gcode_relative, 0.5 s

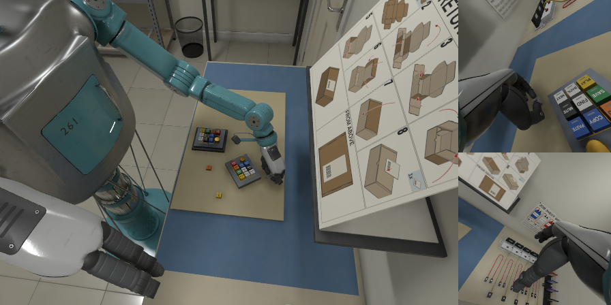R 472 -287 529, 0 0 -100, 100 0 0, 96, tips 15 -12 123, 21 106 124, 4 106 125. L 595 150 13, 0 0 -100, -79 62 1, 4, tips 17 -33 107, 18 -59 109, 7 -44 68. Base. Camera 628 -307 818, -20 52 -83, 95 32 -3

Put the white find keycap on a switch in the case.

T2 G91 G1 X-8.2 Y2.6 Z17.2 A-0.4 B0.0 C1.4 S0.1
